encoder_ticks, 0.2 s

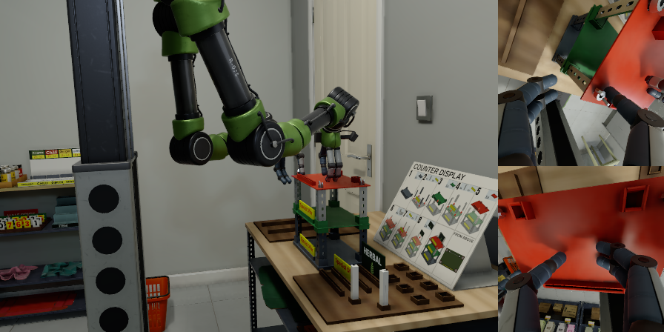R joints -33 20 90 40 -80 127, 498 159 259, 1 16 -99, 0 -99 -16, 42, tips 0 -30 145, 12 29 147, -12 29 146. L joints 38 -3 109 69 -107 100, 430 297 237, 20 -40 -90, 41 -80 44, 65, tips 0 41 145, 12 -41 147, -12 -41 146. Torso joints 786. Base. Camera 23 -1069 474, 18 97 -14, 98 -19 -3
1670,2275,3066,2501,1138,3489,42,0,-30,145,12,29,147,-12,29,146,2486,2009,3285,2836,834,3187,65,0,41,145,12,-41,147,-12,-41,146,786,0,0,2048

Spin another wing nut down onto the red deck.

1674,2265,3050,2515,1160,3467,52,0,-30,145,12,39,149,-12,39,149,2514,1988,3307,2841,807,3179,65,0,41,145,12,-41,146,-12,-41,147,785,0,0,2048
